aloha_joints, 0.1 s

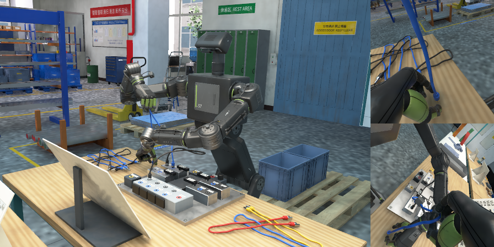R joints 70 48 -44 118 107 -89 -21, 364 -132 293, 0 0 -100, 0 100 0, 0, tips 16 40 106, 19 49 108, 6 45 63, -10 43 56, -22 42 51. L joints 63 5 -87 76 101 -60 -21, 331 -140 36, -46 4 -89, 0 100 4, 15, tips 15 -26 124, 15 -68 126, 6 -43 74, -10 -40 66, -22 -39 59. Torso joints 453. Base. Camera 1358 1113 612, -69 -69 -23, -71 70 3
[1.094, 0.092, -1.514, 1.331, 1.762, -1.049, -0.361, 0.16, 0.015, -0.026, 0.124, 0.015, -0.068, 0.126, 0.006, -0.043, 0.074, -0.010, -0.040, 0.066, -0.022, -0.039, 0.059, 1.216, 0.842, -0.762, 2.055, 1.865, -1.556, -0.365, 0.00, 0.016, 0.040, 0.106, 0.019, 0.049, 0.108, 0.006, 0.045, 0.063, -0.010, 0.043, 0.056, -0.022, 0.042, 0.051, 0.453, 0.000, 0.000, 0.000]

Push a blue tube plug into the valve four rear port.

[1.090, 0.099, -1.518, 1.352, 1.753, -1.041, -0.345, 0.16, 0.015, -0.026, 0.124, 0.015, -0.068, 0.126, 0.006, -0.043, 0.074, -0.010, -0.040, 0.066, -0.021, -0.039, 0.059, 1.216, 0.843, -0.761, 2.054, 1.866, -1.556, -0.367, 0.00, 0.018, 0.045, 0.103, 0.022, 0.042, 0.103, 0.006, 0.044, 0.063, -0.011, 0.042, 0.056, -0.021, 0.042, 0.051, 0.453, 0.000, 0.000, 0.000]
